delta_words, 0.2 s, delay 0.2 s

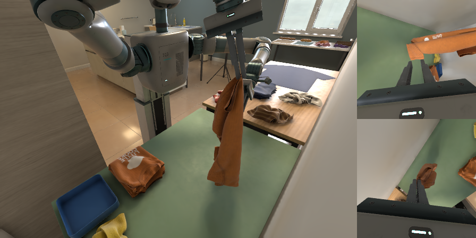R 172 168 458, 30 95 -9, -91 31 27, 3. L 273 451 661, -40 63 -66, -45 -77 -46, 30. Base. Camera 699, -2 57 82, 100 4 0

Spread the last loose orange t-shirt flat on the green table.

R right 0 open 3 B500500500
